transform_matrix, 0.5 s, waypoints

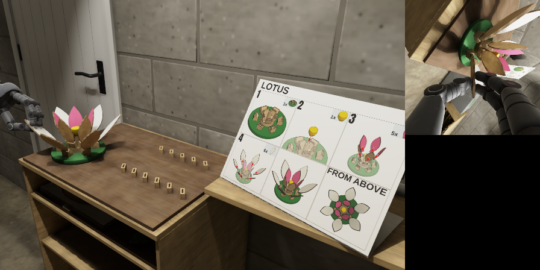R 326 -689 128, -53 -64 -56, 7 -69 72, 1, tips 0 -11 176, 15 13 178, -15 13 178. Base. Camera -790 -1012 511, 90 -21 -38, -22 -98 1
matrix: 0.846 0.068 -0.528 0.326 -0.345 -0.686 -0.640 -0.689 -0.406 0.724 -0.558 0.128; gripper: 0.001; thumb: 0.000 -0.011 0.176; index: 0.015 0.013 0.178; middle: -0.015 0.013 0.178
base: 0.000 0.000 0.000

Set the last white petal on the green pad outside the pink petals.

matrix: 0.843 0.067 -0.533 0.330 -0.348 -0.688 -0.637 -0.684 -0.410 0.723 -0.556 0.131; gripper: 0.011; thumb: 0.000 -0.017 0.176; index: 0.015 0.016 0.178; middle: -0.015 0.017 0.178
